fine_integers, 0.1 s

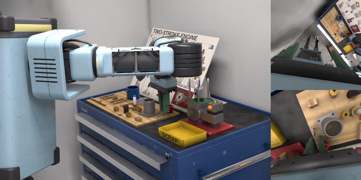R 385 -411 37, 0 -1 -100, 64 77 0, 16. L 361 -11 478, 0 0 -100, 0 -100 0, 110. Base. Camera -997 -889 558, 88 37 -29, 37 -93 -6
38549,-41111,3686,10713,29479,-102,1623,36086,-1054,47775,-31399,2,-63,11000,0,0,0

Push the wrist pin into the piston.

38546,-41111,2486,10707,29465,-80,1623,36079,-1045,47787,-31400,2,-65,11000,6,5,0
